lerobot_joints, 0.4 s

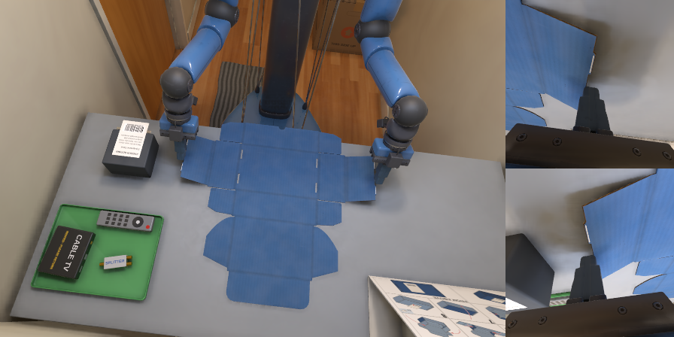R joints 11 0 104 4 -81 -11, 520 -287 50, 41 -1 -91, 0 100 -1, 0. L joints 11 0 104 4 -81 -11, 519 288 50, 41 1 -91, 0 100 1, 0. Torso joints 756. Base. Camera 923 -73 896, -41 0 -91, -11 99 5
{"right_j1.pos": 11.4, "right_j2.pos": 0.3, "right_j3.pos": 104.5, "right_j4.pos": 4.5, "right_j5.pos": -80.8, "right_j6.pos": -11.3, "right_grip.pos": 0, "left_j1.pos": 11.3, "left_j2.pos": 0.3, "left_j3.pos": 104.5, "left_j4.pos": 4.0, "left_j5.pos": -80.9, "left_j6.pos": -11.2, "left_grip.pos": 0, "t1.pos": 756.1, "forward.pos": 0.0, "left.pos": 0.0, "turn_left.pos": 0.0}

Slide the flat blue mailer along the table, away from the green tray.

{"right_j1.pos": 6.8, "right_j2.pos": 0.9, "right_j3.pos": 110.4, "right_j4.pos": 3.1, "right_j5.pos": -87.4, "right_j6.pos": -6.3, "right_grip.pos": 0, "left_j1.pos": 6.7, "left_j2.pos": 0.9, "left_j3.pos": 110.4, "left_j4.pos": 2.6, "left_j5.pos": -87.4, "left_j6.pos": -6.3, "left_grip.pos": 0, "t1.pos": 755.9, "forward.pos": 0.0, "left.pos": 0.0, "turn_left.pos": 0.0}
